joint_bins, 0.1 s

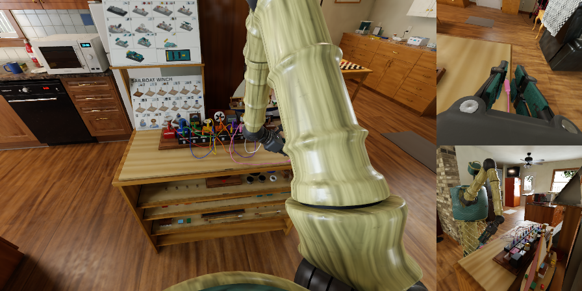R joints 136 12 -22 119 -76 -53 -13, 497 -641 79, -36 -77 -53, -87 49 -11, 17. Torso joints 621. Base. Head -29 39. Camera 125 -42 620, 67 -38 -64, -49 -87 0

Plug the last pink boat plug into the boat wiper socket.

122 123 128 131 118 129 133 39 129 128 128 128 128 128
